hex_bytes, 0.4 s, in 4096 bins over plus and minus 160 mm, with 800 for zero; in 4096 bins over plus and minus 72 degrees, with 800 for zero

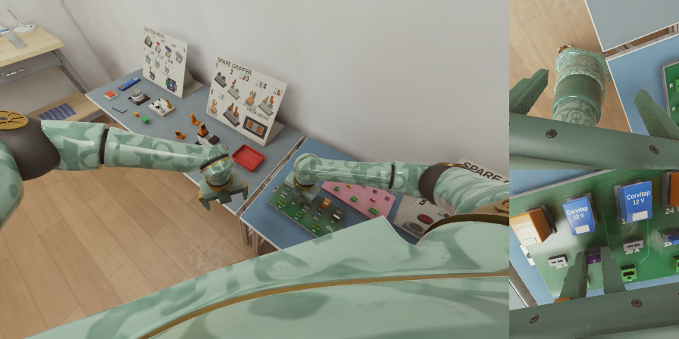R 162 652 306, 1 100 0, 79 0 -62, 18. L -90 543 246, 0 100 0, 95 0 30, 110. Base. Camera 700, 0 83 56, 100 0 0

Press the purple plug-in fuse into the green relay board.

7FA800870800800800FFF800800800800800800000800800800
